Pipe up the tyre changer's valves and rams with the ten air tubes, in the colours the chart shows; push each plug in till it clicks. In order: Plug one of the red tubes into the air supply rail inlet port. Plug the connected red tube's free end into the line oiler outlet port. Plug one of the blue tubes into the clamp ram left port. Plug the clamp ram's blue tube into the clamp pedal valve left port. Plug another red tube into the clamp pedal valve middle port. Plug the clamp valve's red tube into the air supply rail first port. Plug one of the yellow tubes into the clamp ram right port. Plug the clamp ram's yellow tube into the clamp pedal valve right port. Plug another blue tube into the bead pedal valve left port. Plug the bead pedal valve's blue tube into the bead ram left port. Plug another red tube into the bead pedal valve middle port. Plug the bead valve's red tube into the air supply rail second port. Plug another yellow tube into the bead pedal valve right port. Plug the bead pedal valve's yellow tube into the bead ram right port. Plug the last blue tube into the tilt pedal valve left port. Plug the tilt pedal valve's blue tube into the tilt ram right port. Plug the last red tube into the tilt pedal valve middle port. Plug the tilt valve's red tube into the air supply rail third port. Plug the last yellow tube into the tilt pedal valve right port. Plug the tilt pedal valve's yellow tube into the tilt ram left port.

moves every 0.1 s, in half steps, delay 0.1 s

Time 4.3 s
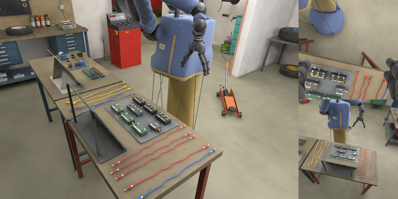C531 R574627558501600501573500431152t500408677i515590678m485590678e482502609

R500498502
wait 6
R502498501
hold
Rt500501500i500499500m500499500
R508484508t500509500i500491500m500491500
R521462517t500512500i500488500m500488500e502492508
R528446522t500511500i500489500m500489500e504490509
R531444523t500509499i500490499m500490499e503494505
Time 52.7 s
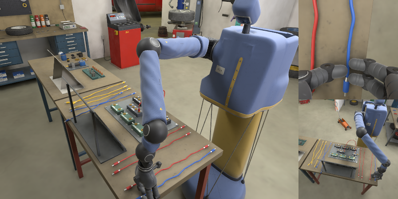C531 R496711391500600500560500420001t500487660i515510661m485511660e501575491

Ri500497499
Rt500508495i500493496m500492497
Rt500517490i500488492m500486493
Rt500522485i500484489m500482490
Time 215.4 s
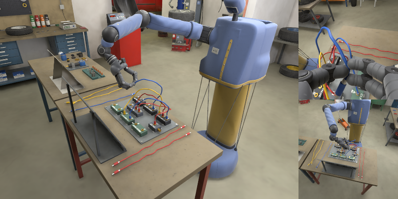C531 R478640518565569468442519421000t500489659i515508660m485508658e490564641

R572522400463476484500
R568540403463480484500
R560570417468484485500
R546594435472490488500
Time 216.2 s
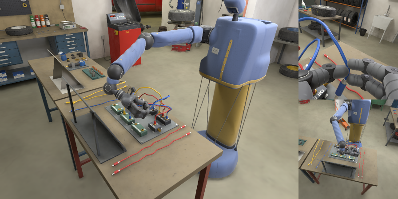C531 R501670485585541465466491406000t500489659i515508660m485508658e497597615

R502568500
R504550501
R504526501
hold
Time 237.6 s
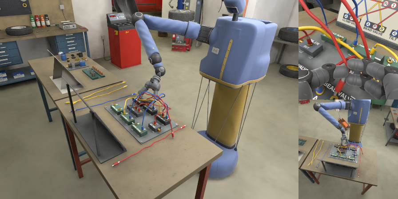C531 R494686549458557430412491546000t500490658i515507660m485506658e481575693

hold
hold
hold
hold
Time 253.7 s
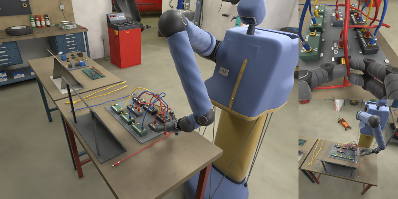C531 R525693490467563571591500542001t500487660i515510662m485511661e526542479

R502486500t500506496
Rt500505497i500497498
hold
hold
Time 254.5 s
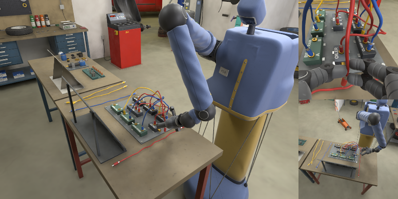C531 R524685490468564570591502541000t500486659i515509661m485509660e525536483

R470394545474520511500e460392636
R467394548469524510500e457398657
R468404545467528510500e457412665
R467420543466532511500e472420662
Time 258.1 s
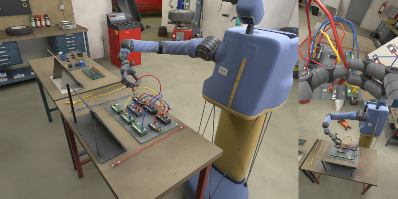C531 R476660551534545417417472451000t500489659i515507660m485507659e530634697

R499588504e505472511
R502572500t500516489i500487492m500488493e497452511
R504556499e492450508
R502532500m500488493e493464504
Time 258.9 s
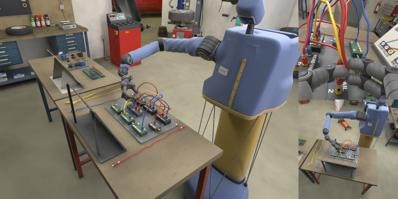C531 R475684553534541415414478455000t500489659i515507659m485506659e531627700

Rt500519487
R501498498t500519486m500486491
R501496498i500484490m500485491
R501496498
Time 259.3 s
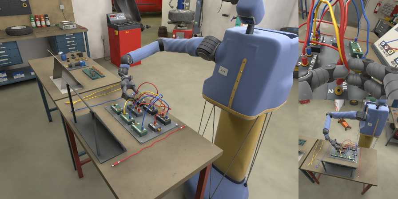C531 R475684552534541415414478455000t500489659i515507659m485506659e531627699

hold
hold
hold
hold
R493500506e492480500
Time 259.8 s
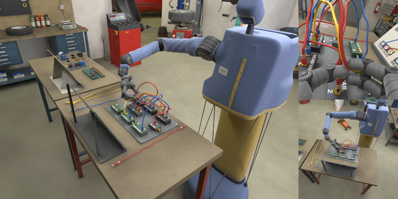C531 R475684552534541415414478455000t500489659i515507659m485506659e530626699

R484506510e483462498
R489508505e485464498
R497506497e489480497
Re498494499
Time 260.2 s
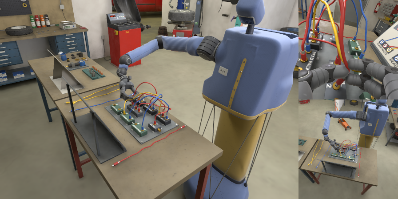C531 R473685554534541415414478455000t500489659i515507659m485506659e528621699

R503498497
R504498499
hold
hold
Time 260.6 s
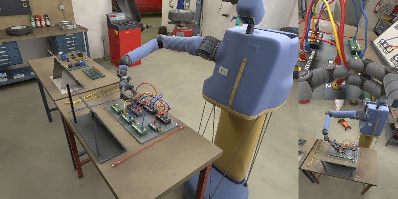C531 R473686553534541415414478455000t500489658i515507659m485506659e528620699

R504500499
R504502499e496486499
R503504497e491480498
R503504497e491482498
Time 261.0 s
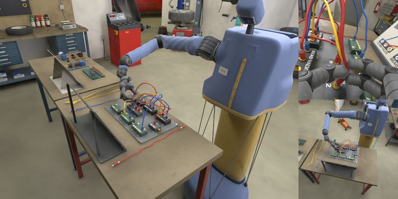C531 R473687553534541415414478455000t500489658i515507659m485506659e528619699

R505506497e491486498
R505506497e493486498
R506504500t500518487i500485491m500486492e500490500
R509502504t500517489i500487493m500488493e505494503
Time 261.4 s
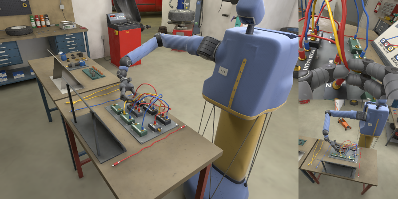C531 R473688553534541415414478455000t500489658i515507659m485506659e526616699

R514502507e510498506
R514504507i500487492e510498506
R512504505t500517488i500486492m500487492e503494503
R509506502t500518487i500485491m500486492e500488500
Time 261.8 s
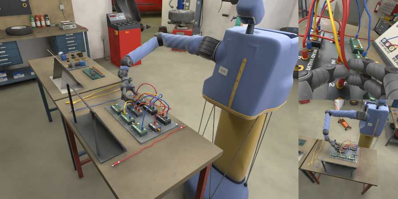C531 R474688554534541415414478455000t500490659i515507660m485506659e528615700

Rt500517488i500486492m500487492e498490499
R506504500500500498500m500486492
Rt500518487i500485491
hold
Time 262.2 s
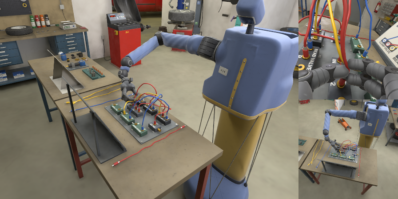C531 R475689554534541415414477455000t500490659i515507660m485506659e528614700

Rm500485491
R508508498t500519486i500484490
R512516497
R510518500e495488497
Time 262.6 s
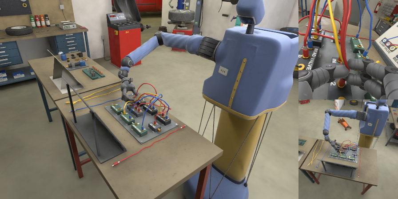C531 R475690554534541415414477455000t500490659i515507660m485506659e528614700

R511522501t500518487i500485491m500485492e491486496
R510524500e490488494
R510526500t500518487i500484491e488490495
Rm500484491
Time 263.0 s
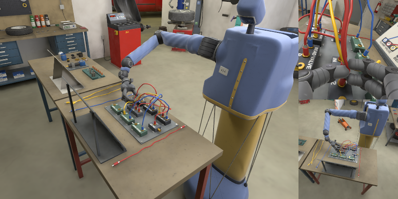C531 R475690554533541415414476455000t500491658i515508659m485507659e527611699

R510526500t500519486m500483491
hold
Ri500483491
Rt500518487m500483492
R510518500t500512491i500489494m500489495
R510510500t500499497i500501498m500501499
R510506500t500490500i500509500m500509501e500492500
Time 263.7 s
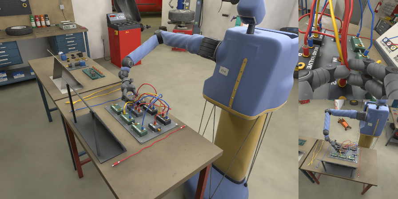C531 R475690554533542415414476455000t500491658i515508659m485508659e527611699

R508502500t500489501i500511501m500510501e496486499
R503494505t500489502i500511503m500510502
R499482513t500495501i500508502m500505501
R497476519t500499501i500506502m500501501e510494508
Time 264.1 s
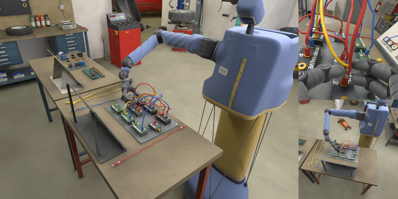C531 R476691555534541415414478455014t500481658i515517659m485517660e527609700

R497474521t500501500i500501500m500499500
R502464518i500498500
R506454515t500501500
R507466511i500497500
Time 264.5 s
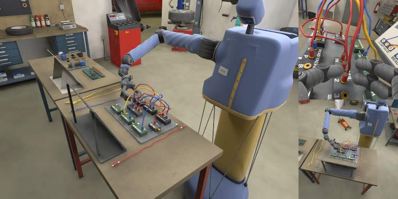C531 R475685559534541415413478455017t500480659i515521660m485518660e531609702

hold
hold
hold
R504498499
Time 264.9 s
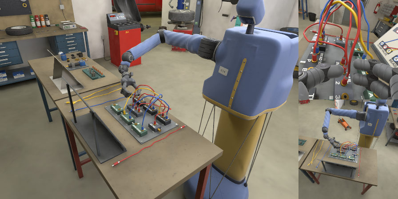C531 R475681561534541415413478455015t500480659i515518660m485518660e533609703

hold
R506498500
hold
hold
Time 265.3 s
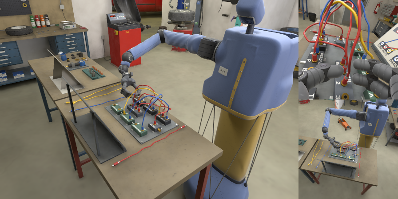C531 R475681561534541415414478455015t500480659i515518660m485518660e533609703

hold
R506470490511498510500
R508438484523494519500
R513408478532490529500
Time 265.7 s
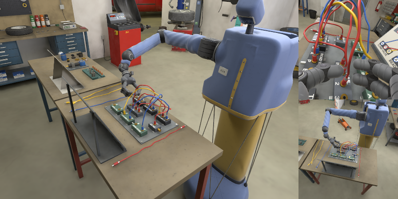C531 R476677560533546418415476453015t500480659i515518660m485518660e533609703

R515390476534484537500
R514378480532476544500
R509376485524466548500
R504390491517456553500
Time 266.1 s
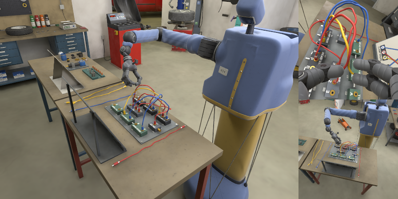C531 R477655556525571435431466436015t500480659i515518660m485518660e526605699

R498410492513448559500
R494438491510444564500
R492456492508440564500
R490470492510438564500
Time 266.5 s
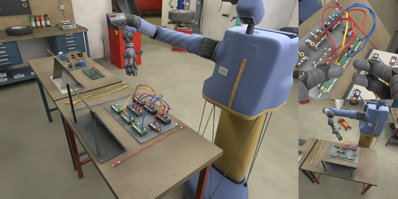C531 R475639555512585448479451415015t500480659i515518660m485518660e515598691

R490476492513442559500
R494484493510460541500
R499492496505480519500
R500496500502490510500
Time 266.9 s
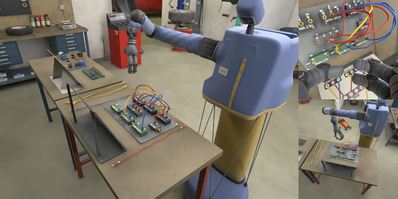C531 R472635554498590456527458414015t500480659i515518660m485518660e509595686

R502496500502492508500
R501496498504494507500e502496500
R501496496504492507500e502494500
R501494496502492508500
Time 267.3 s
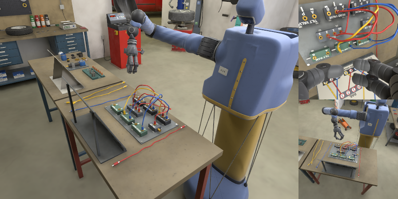C531 R472635554496590457535461415015t500480659i515518660m485518660e508594686

R502496500502492508500
R502496501502492510500
R502496500502492510500
R501494498502492508500
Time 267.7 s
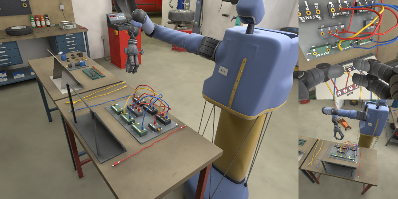C531 R471635554493591458543465417015t500480659i515518660m485518660e508593685

R501494498504492507500e504494501
R501496498504492507500e507488504
R501494498504490509500
R500496498505486513500e510486506
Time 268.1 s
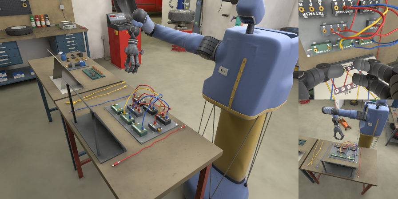C531 R471634553491591459548468418015t500480659i515518660m485518660e508591685

R497496497507478521500
R493490496512466530500
R491486496516458539500e501470496
R492492494520456540500e499468494
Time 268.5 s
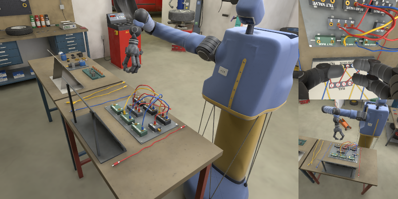C531 R469634553484591462567482428015t500480659i515518660m485518660e507587684

R490494494526448545500e495468489
R488494493531444548500e492466485
R488494493530448544500e495470489
R493498496528456536500
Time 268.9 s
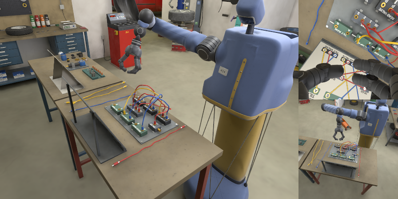C531 R466633552467590470589519459015t500480659i515518660m485518660e506578681

R495496497524466529500
R497496497515478519500
R499496496506490509500
hold
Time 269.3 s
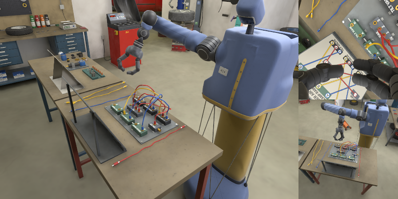C531 R464633551457587474590540484015t500480659i515518660m485518660e504572678

hold
hold
B500499500
B497496500
B494492500
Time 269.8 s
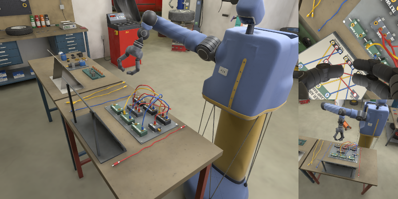C531 R464633551457587474590540484015t500480659i515518660m485518660e504572678

B490487500
B487482500
B483478500
B481474500
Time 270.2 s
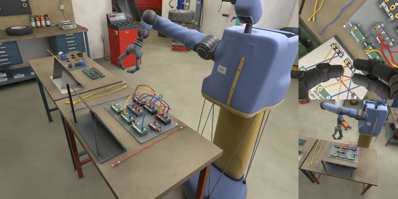C531 R464633559457587474590540484015t500480659i515518660m485518660e505573685

B478471500
B475467500
B473464500
R504496501 B471460500
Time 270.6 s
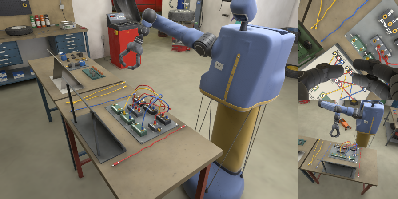C531 R464633573457587474590540484015t500480659i515518660m485518660e505572700

B469458500
B467456500
B466455500
B465453500
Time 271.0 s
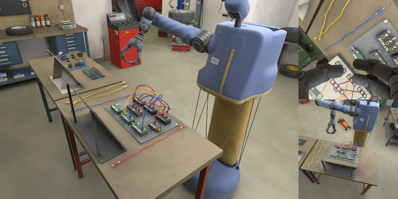C531 R464633599457587474590540484015t500480659i515518660m485518660e504572723

B465453500
B465453500
B465453500
B465453500
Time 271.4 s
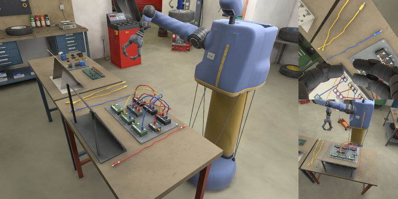C531 R464633624457587474590540484015t500480659i515518660m485518660e504572747

B466454500
B467456500
B468458500
B470460500
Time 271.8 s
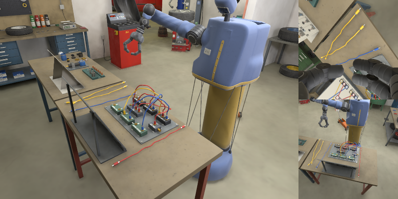C531 R464633648457587474590540484015t500480659i515518660m485518660e504572772

B473463500
B475466500
B477470500
B480473501
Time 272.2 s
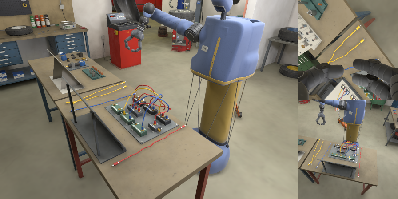C531 R464633668457587474590540484015t500480659i515518660m485518660e504572792

B483477500
B486481500
B489486500
B493490500
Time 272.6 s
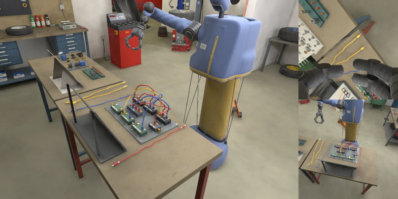C531 R464633679457587474590540484015t500480659i515518660m485518660e504571805

B496495500
hold
hold
hold
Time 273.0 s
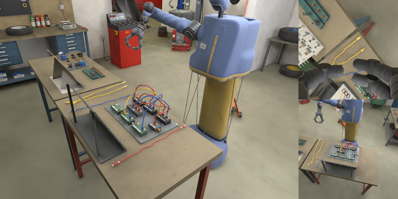C531 R464633681457587474590540484015t500480659i515518660m485518660e504571808

hold
hold
R497500497509486502500
R491504490519470501500
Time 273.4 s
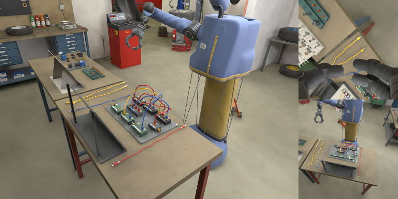C531 R464633682457587474590540484015t500480659i515518660m485518660e504572808

R484506485527456501500
R480508484532446502500e486474479
R475512483533436502500e485472473
R473514482535428501500e481468466
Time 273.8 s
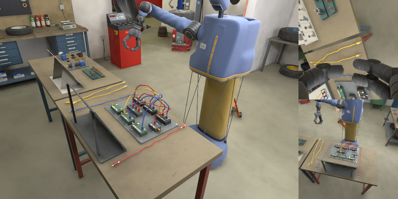C531 R460635679464591478589540519015t500480659i515518660m485518660e501566803

R473520482535422500500e480468462
R472520480533422500500
R472522480531420499500
R472528480528418497500e475474451
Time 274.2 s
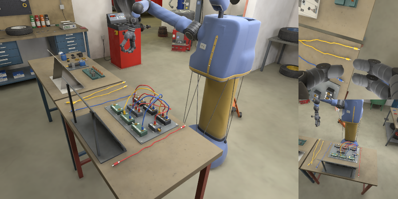C531 R453641675476596486557526578015t500480659i515518660m485518660e497557793

R473532482525418494500e475476451
R475534482523418494500e472482447
R475542482519418493500e472486445
R473550482516418492500e471488441
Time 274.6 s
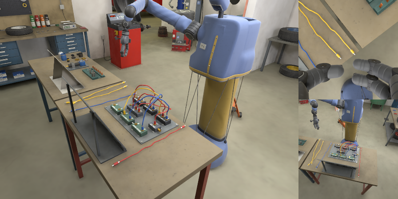C531 R447649671488599493502507600015t500480659i515518660m485518660e491550781

R475560483514422490500e469498442
R480570484510428491500e469506444
R484578487507440494500e472516455
R490580494503456497500
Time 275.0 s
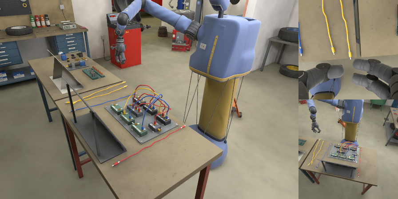C531 R441664668499600499449500586015t500480659i515518660m485518660e484548767

R497574497502472500500e475550490
R502558500500486500500e478558501
R504532501498494500500e489536505
Re497514505
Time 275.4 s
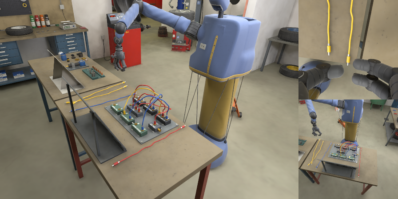C531 R440678668501600501434500575015t500480659i515518660m485518660e479556763

hold
R504496499500500502500
hold
hold
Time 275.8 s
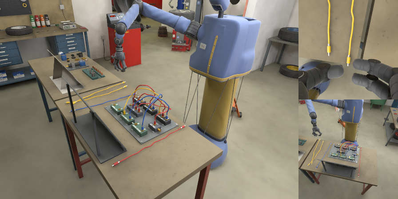C531 R440679668500600500433500574015t500480659i515518660m485518660e479557764

R502496500
hold
hold
R502494501
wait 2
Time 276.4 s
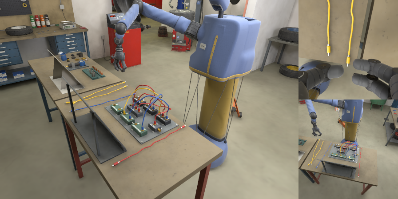C531 R440679668500600500433500574015t500480659i515518660m485518660e479557764

hold
R500530498500502500500
R495564497500504500500e480556495
R493586498500506500500e477566491
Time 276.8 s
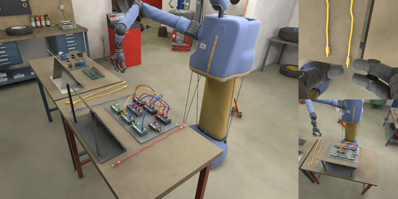C531 R440683668500600500434500575015t500480659i515518660m485518660e478558763

R491590498e479560489
R495578497498504500500e482562494
R500564498e487556499
R500548500499502502500e491544498
